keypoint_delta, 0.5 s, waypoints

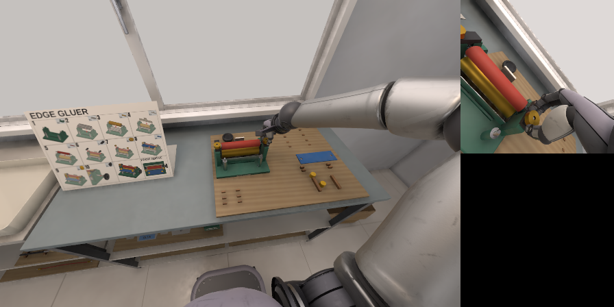R 139 412 431, 0 100 -1, -12 1 99, 18, tips 8 24 104, 20 54 105, 5 56 105, -9 36 47. Base. Head -8 49. Camera 1331, 0 75 66, 100 0 0

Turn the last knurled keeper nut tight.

R502499499488500520510499487t509516495i498492498m500492497r500500500 B500500500
